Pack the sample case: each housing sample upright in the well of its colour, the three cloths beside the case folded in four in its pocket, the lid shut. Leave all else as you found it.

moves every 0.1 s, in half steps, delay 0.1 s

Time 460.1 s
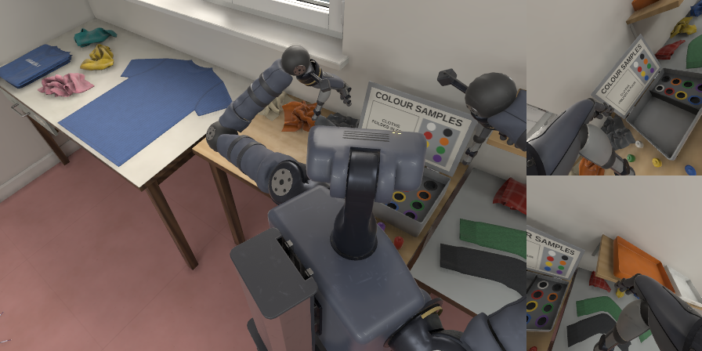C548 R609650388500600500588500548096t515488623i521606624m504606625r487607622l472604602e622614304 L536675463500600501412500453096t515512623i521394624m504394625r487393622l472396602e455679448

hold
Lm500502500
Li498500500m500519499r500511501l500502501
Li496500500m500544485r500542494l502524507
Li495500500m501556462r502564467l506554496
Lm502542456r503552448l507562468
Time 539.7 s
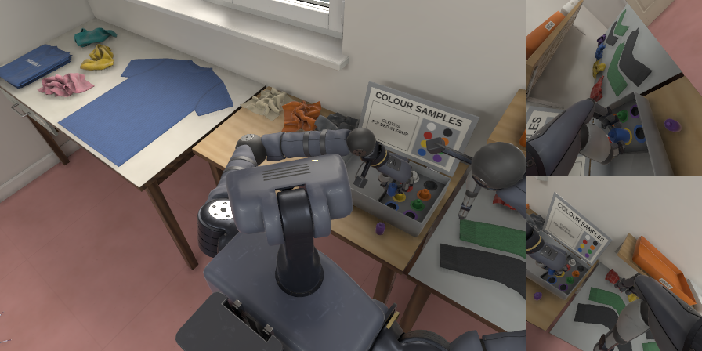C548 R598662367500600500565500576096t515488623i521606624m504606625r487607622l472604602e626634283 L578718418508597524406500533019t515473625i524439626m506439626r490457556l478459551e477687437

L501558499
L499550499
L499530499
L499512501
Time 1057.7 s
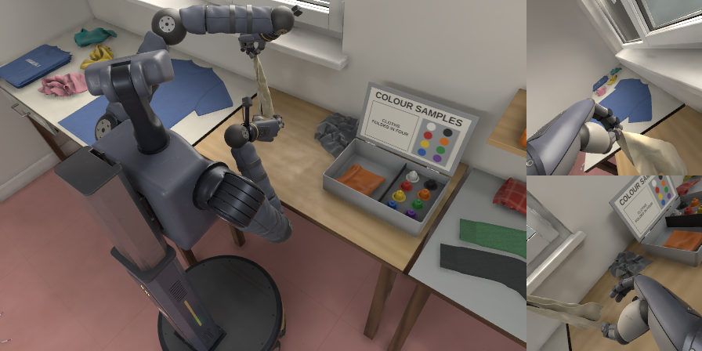C548 R485704496488539591596529500044t515517624i524577626m506576625r490540566l479539559e489741406 L480662528481597517571526435000t518451621i524444625m507450623r490457556l478458551e428613491

hold
R500500500
hold
hold
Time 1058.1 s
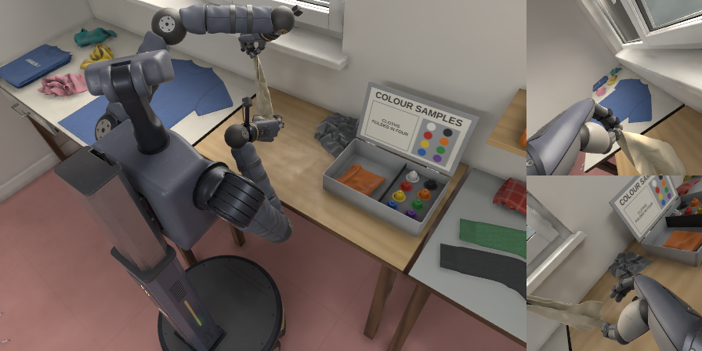C548 R485705496488539591596529501044t515517624i524577626m506576625r490540566l479539559e489741406 L480662528481597517571526435000t518451621i524444625m507450623r490457556l478458551e428613491

hold
hold
hold
hold
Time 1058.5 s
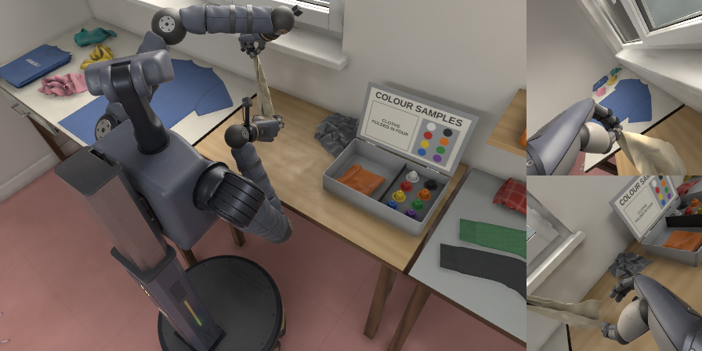C548 R485704496488539591596529501044t515517624i524577626m506576625r490540566l479539559e489741406 L480662528481597517571526435000t518451621i524444625m507450623r490457556l478458551e428613491

hold
hold
hold
hold
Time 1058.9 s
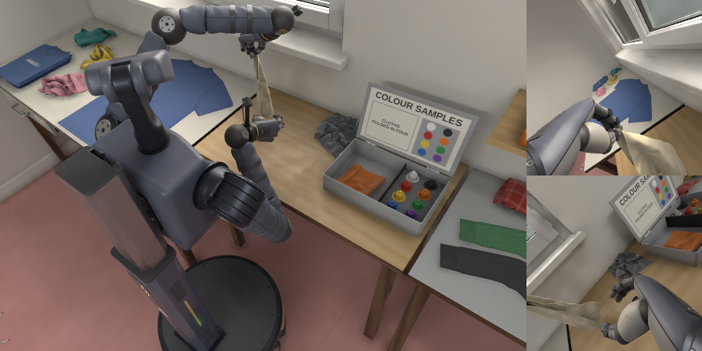C548 R485704496488539591596529501044t515517624i524577626m506576625r490540566l479539559e489741406 L480662528481597517571526435000t518451621i524444625m507450623r490457556l478458551e428613491

hold
hold
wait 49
R501500501i500499500
R504500504
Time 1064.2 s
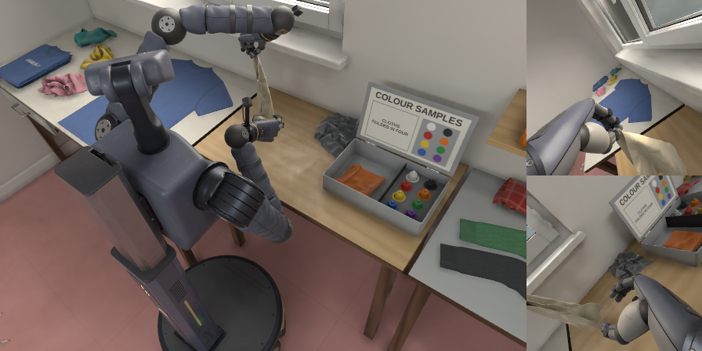C548 R485704496488539591596529501044t515517624i524577626m506576625r490540566l479539559e489741406 L480662528481597517571526435000t518451621i524444625m507450623r490457556l478458551e428613491

R507500507t500506499i500497499m500497499
R509500511t500503500i500497500m500497500
R511500514t500505500i500497500m500497500
R511500517t501512498i499493499m500494499r500500497l500500498
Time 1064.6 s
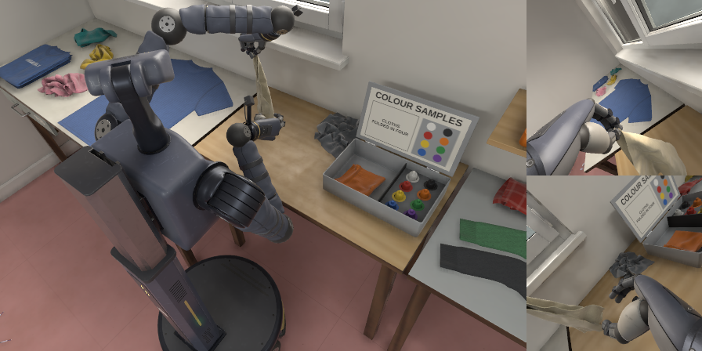C548 R487705498488539591596529501038t515521624i524574625m506574625r490540566l479539559e489740406 L480662528481597517571526435000t518451621i524444625m507450623r490457556l478458551e428613491

R510500518t500501500i500499500m500499500r500499500l500500501
R509500520t500508498i500495499m500495499r500500499l500500499
R507502518t499496501i501500501m500499501r500500502l500500501
R504502518t500503500i500498500m500498500r500501500
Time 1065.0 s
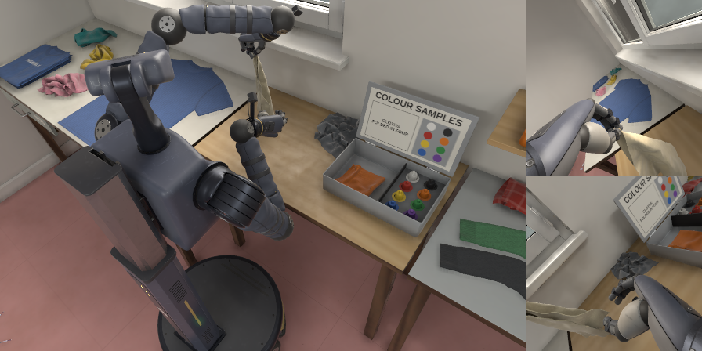C548 R489705502488539591596529501027t515527623i523569625m506570625r490540565l479539559e490740408 L480662528481597517571526435000t518451621i524444625m507450623r490457556l478458551e428613491

R503504520t500497502i500500501m500500501r500500501
R502506521t500504499i500498499m500497499r500500499e507494510
R500508520t500498500i500501500m500501500r500500501
R499506518t500501500i500499500m500501500
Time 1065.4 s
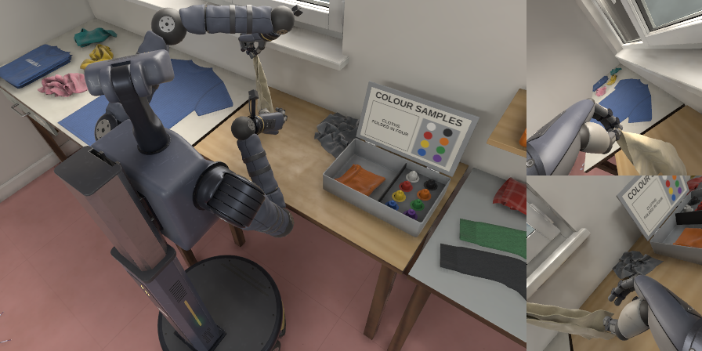C548 R489706507488539591596529501025t515528624i524568625m506568625r490540565l479539559e491738411 L480662528481597517571526435000t518451621i524444625m507450623r490457556l478458551e428613491

R497506520t500498501m500500501e504494510
R497506520e513492510
R497508517t500504500i500498500m500497500r500500499e510494507
R497508514t500499500i500499500m500499500r499500500
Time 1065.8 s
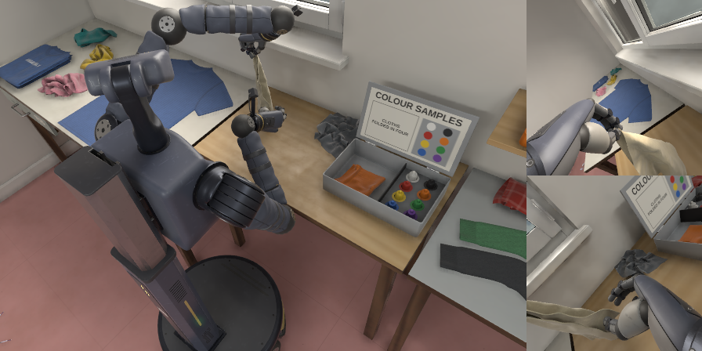C548 R489707510488539591596529501027t515526624i524568625m506568626r490540566l479539559e492737412 L480662528481597517571526435000t518451621i524444625m507450623r490457556l478458551e428613491

R497506509t500499500r499500500
R497502506i500501500r500500501
hold
hold
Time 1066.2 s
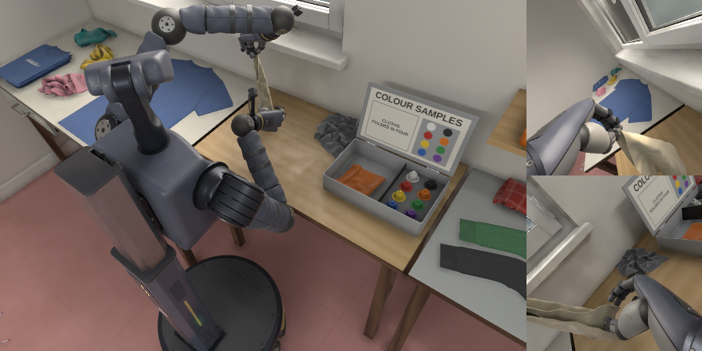C548 R488708512488539591596529501026t515526624i524567625m506567625r490540566l479539559e492737413 L480662528481597517571526435000t518451621i524444625m507450623r490457556l478458551e428613491

Rt500503500i500497500m500498500
Rt501507499m500497499r500500499
Rt500502500m500498500
Rt500507498i500497499m500496499
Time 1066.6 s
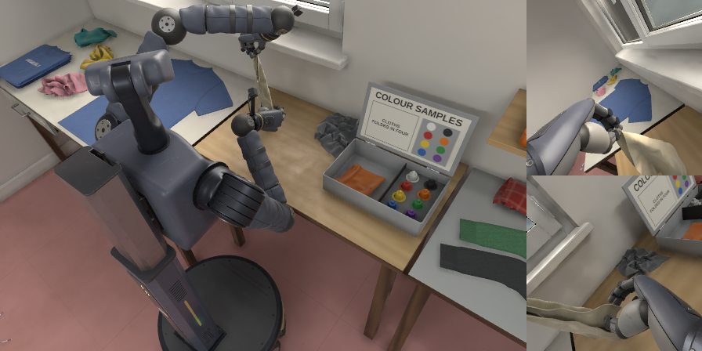C548 R488708512488539591596529501019t516531624i524565625m506565625r490540566l479539559e491737413 L480662528481597517571526435000t518451621i524444625m507450623r490457556l478458551e428613491

Rt499501500i500498500m500498500
Rt500505499i500497499m500498499
Rt500498501i500499500m500500501
Rt501505499i499498499m500497499r500500499l500500499
Rt500499501i500499501m500498501r500500501l501500500
Rt500502501i500498501m500496500
Rt499501501m500497501r500500501l500500501
Rt500504500i500495500m500495500
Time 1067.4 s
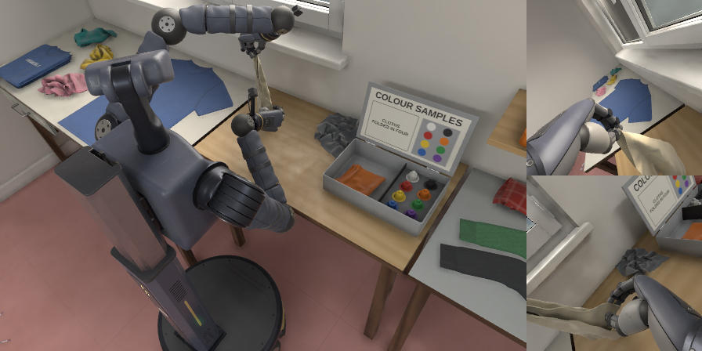C548 R488708512488539591596529501011t515534624i523561625m506560625r490540566l479539559e491737413 L480662528481597517571526435000t518451621i524444625m507450623r490457556l478458551e428613491

Rt500505500i500495500m500495500
Rt500505500i500495500m500495500
Rt500504500i500495500m500495500
Rt500505500i500494500m500495500
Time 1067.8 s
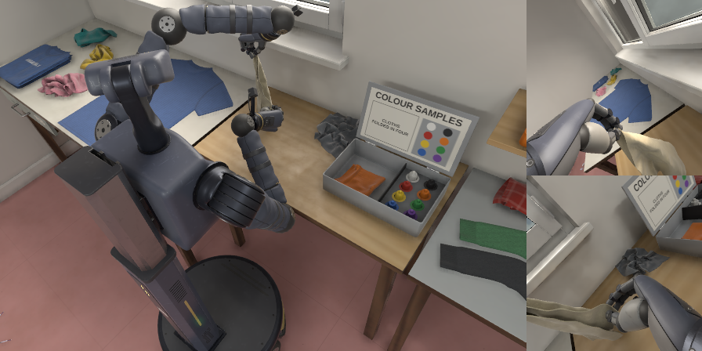C548 R488708512488539591596529501001t515539624i524556626m506555625r490540567l478539560e491737413 L480662528481597517571526435000t518451621i524444625m507450623r490457556l478458551e428613491

Rt500505500i500494500m500494500
Rt500507499i500493498m500494499
Rt500506499i499496499m500496498
Rt501517494i498492497m499491495r500500498l501500498
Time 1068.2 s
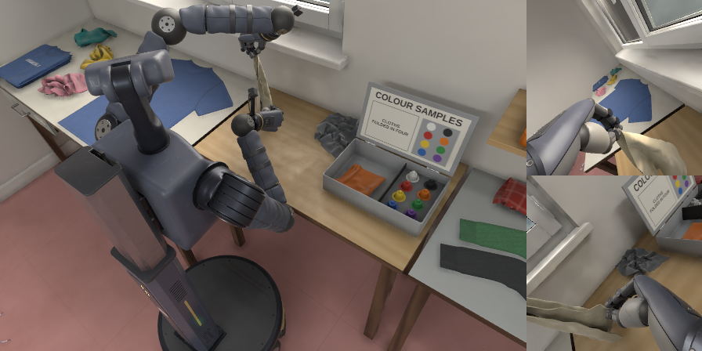C548 R488708512488539591596529501000t515539626i524550626m507552627r490540567l478539560e491737413 L480662528481597517571526435000t518451621i524444625m507450623r490457556l478458551e428613491

Rt502528488i496489495m498486492r500500497
Rt503534484i495485493m498484490l501500497
Rr500500497l501500497
Rr500500497
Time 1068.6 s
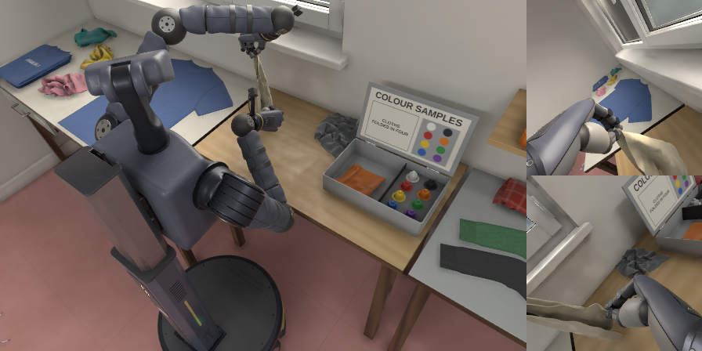C548 R488708512488539591596529501000t516540625i523547625m506548625r490540564l479539557e491737413 L480662528481597517571526435000t518451621i524444625m507450623r490457556l478458551e428613491

Rt503532485m499488493r500500497l501500498
Rr500500497l500500498
Rl500500498
Rr500500497l500500498
Rl500501498
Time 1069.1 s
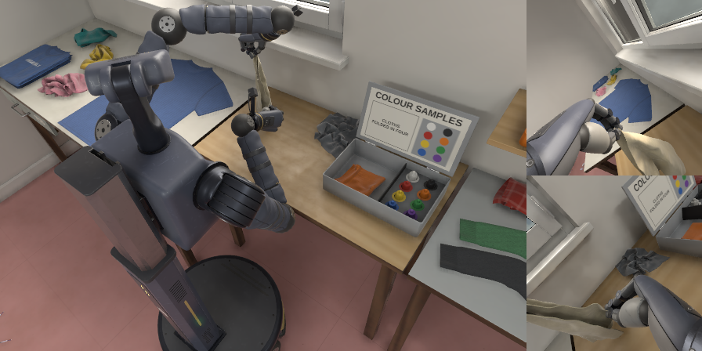C548 R489708512488539591596529501000t516540625i523547624m505546624r490540559l479539553e491737413 L480662528481597517571526435000t518451621i524444625m507450623r490457556l478458551e428613491

Rr500501498
Rl500501499
Rl500501499
Rr499501499
Rl500501499
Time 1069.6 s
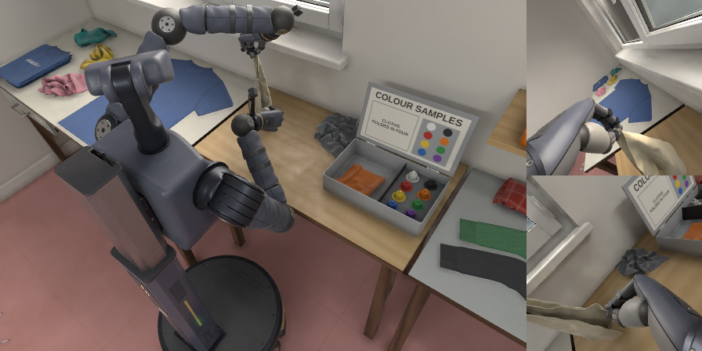C548 R488708512488539591596529501000t516541625i523547624m505546624r491540558l479541552e491737413 L480662528481597517571526435000t518451621i524444625m507450623r490457556l478458551e428613491

Rr499501499
Rr500502499
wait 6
R501498499499498499500 L499500501500502500500
R503498500 L499500501500504500500
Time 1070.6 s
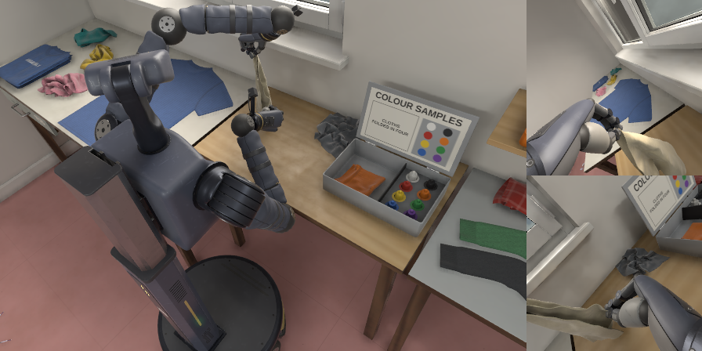C548 R488708512488539591596528501000t516541625i523547624m505546624r490543556l478542551e491737413 L480662528481597517571526435000t518451621i524444625m507450623r490457556l478458551e428613491

R506496500496496496500 L497500503500508500500
R507494499494494492500 L496500504500514500500
R508492497493492490500 L496500507500518500500
R510490499493492490500 L494500509500520500500
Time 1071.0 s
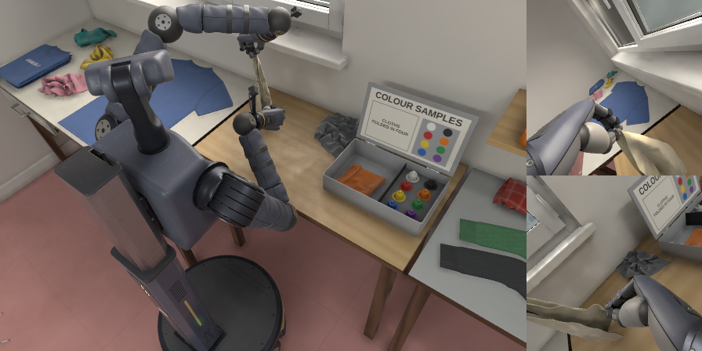C548 R490708512486543589597524503000t516541625i523547624m505546624r490543556l478542551e493736414 L479662529483597519566525429000t518451621i524444625m507450623r490457556l478458551e426612492

R510490499493492490500 L494502509500522500500e472496520
R510490499493492490500 L494502511500522500500e470498521
R510490501491492489500 L494502511500520500500e472496517
R510490501490490490500 L494500511500520500500
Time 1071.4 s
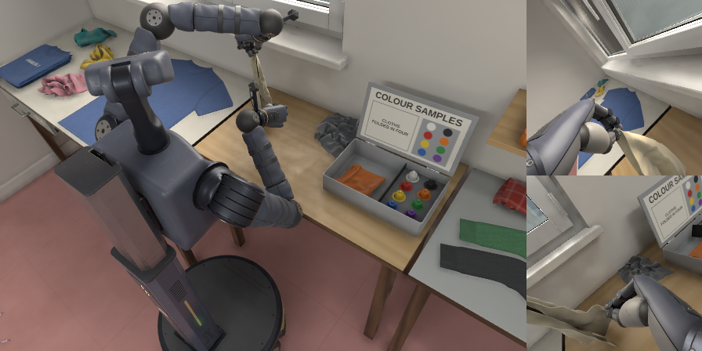C548 R492706512485549586598518508000t516541625i523547624m505546624r490543556l478542551e498734415 L478663531486597521554526420000t517451621i524444625m507450623r490457556l478458551e420610495

R510488501491490492500 L494500509500522500500
R510490501493490490500 L494502509500522500500
R510490501491492489500 L494502511501520499500
R511490503491492489500 L493504513500520500500
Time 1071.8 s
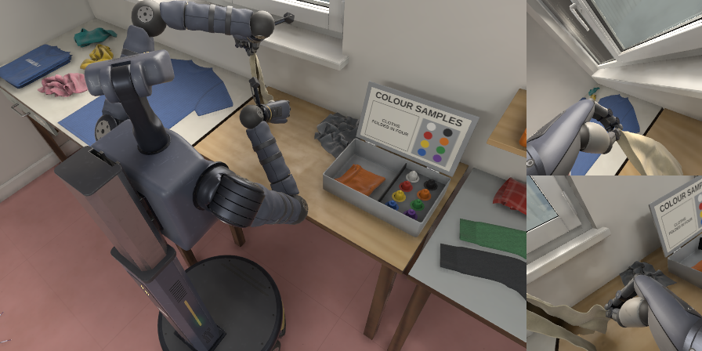C548 R494704512482555582598511514000t516541625i523547624m505546624r490543556l478542551e502731416 L477663533489597523541526412000t517451621i524444625m507450623r490457556l478458551e414609498

R509488506493490490500e530478510 L494504511500522500500
R509488506493490490500e538472510 L494502511500522500500
R509488506491492489500e538470510 L494502511500520500500
R509488506491492489500e535470510 L493502513500520500500
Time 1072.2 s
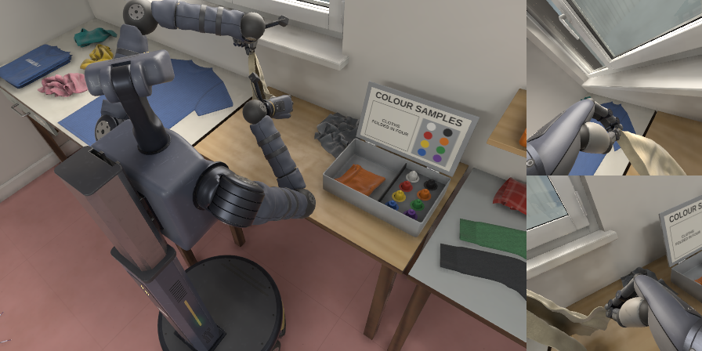C548 R496702513482561577598504520000t516541625i523547624m505546624r490543556l478542551e508727418 L476664536493597525527526407000t518451621i524444625m507451623r490457556l478458551e408608500

R509488506491492489500e533470510 L494504514500522500500
R509488506491490492500e533470507 L493504516500522500500
R509488506491490492500e531468508 L493504516501520499500
R510488507491492489500e531468508 L493504516501520499500
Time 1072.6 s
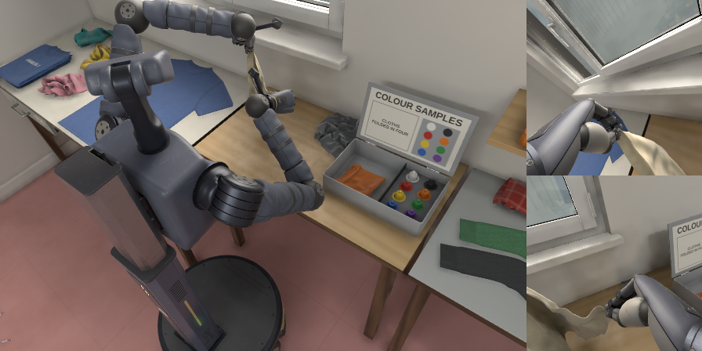C548 R498699514482568571596498527000t515541625i523547624m505546624r490543556l478542551e516719421 L475664539497597526511526404000t518451621i524444625m507451623r490457556l478458551e399608504

R510486507491492489500e530466510 L494506514500520500500
R510484507493490490500e530466507 L493506516500522500500
R510486507493490490500e528466505 L493506516500522500500
R510486507491492489500e524466507 L493506516500520500500
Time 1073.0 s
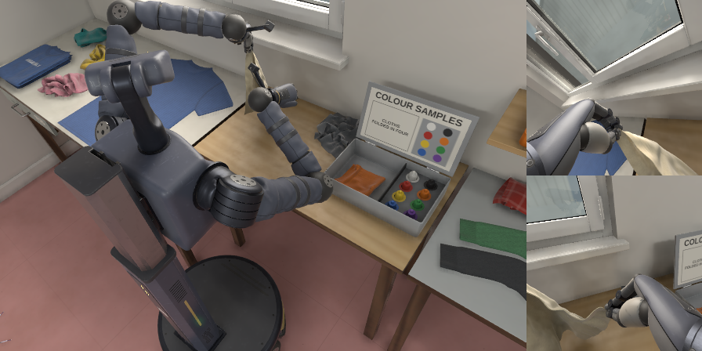C548 R500697515483573567594493532000t515541625i523547624m505546624r490543556l478542551e521713422 L474666542501597526497526403000t518451621i524444625m507451623r490457556l478458551e394610506

R510486507491492489500e518470507 L494506517500520500500
R509486506493490490500e513474507 L494508517500522500500
R509488508491490492500 L496508516500522500500
R510486510491492489500 L494506514500520500500
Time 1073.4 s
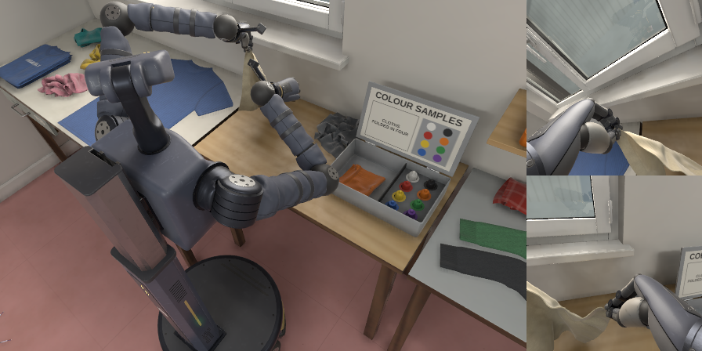C548 R502694516484578561591488539000t515542625i523547624m505546624r490543556l478542551e525707423 L473667546504597526482526405000t518451621i524444625m507451623r490457556l478458551e387612509

R510486507491492489500 L494508514499520499500
R510486507491490489500 L496508516500520497500
R510488510491488489500 L496508516501520499500
R510486510490488487500 L496510516500518500500
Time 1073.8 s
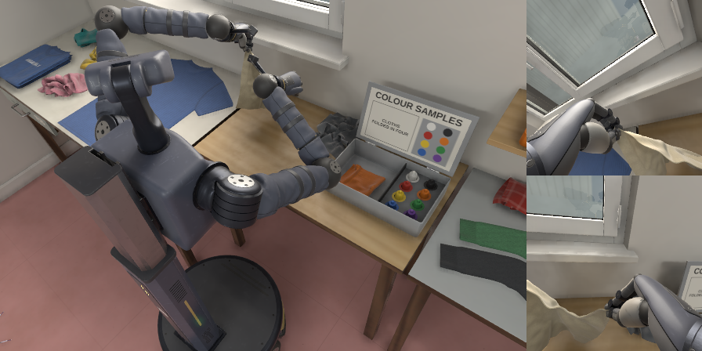C548 R504692518487583555587483546000t515542625i523547624m505546624r490543556l478542551e527702425 L472669549509597525469526409000t518451621i524444625m507451622r490457556l478458551e380616512

R510486510489490486500 L496512516500518500500e478526517
R510486513489490486500 L497510517500516500500e476532519
R509488514489488486500 L497512517500516500500
R509486514490488487500 L500514517500518500500
